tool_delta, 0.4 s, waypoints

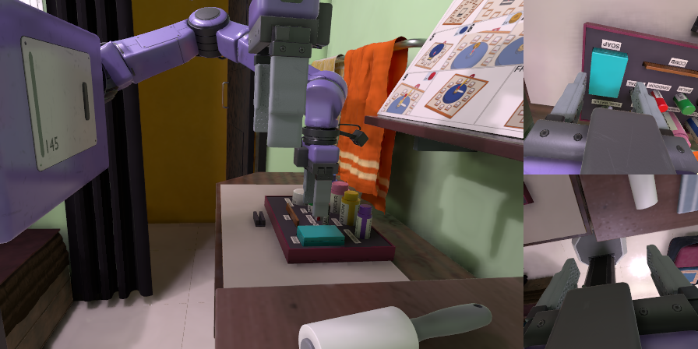R 14 36 336, 0 100 0, 14 0 -99, 94. L 116 217 629, 1 100 1, -12 -1 99, 64. Base. Camera 333, 1 25 97, 100 -4 0

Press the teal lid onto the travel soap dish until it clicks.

R500500500500500500500 L548513417500501500500 B500500500
